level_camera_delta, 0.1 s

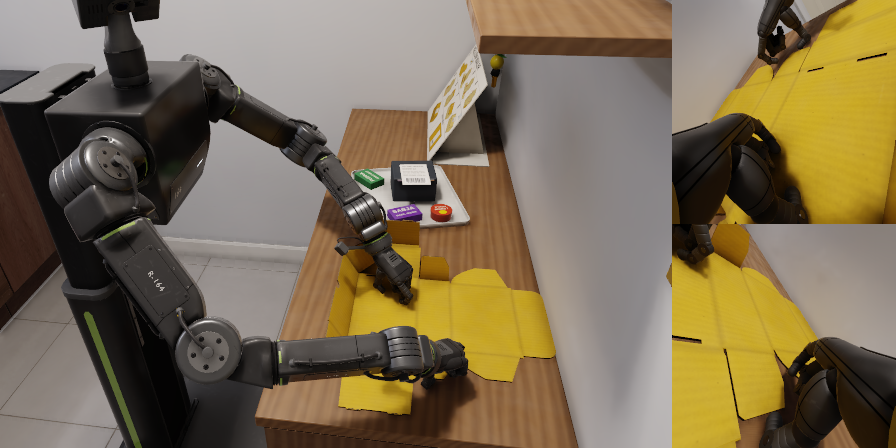R 187 798 670, 17 98 11, 79 -20 58, 28, tips 13 11 90, 13 67 91, 5 36 62, -8 33 55, -18 32 50. L 109 801 882, 1 100 -1, -73 1 68, 25, tips 13 -13 90, 13 -65 91, 5 -37 62, -9 -34 56, -18 -33 50. Base. Camera 801, -1 56 83, 100 2 0

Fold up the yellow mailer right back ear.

R503502507500500500500t500500500i500500500r500501499l500500500 L500515501501500501502t503500501i499497503m500500499r500500500l500500500 B500500500
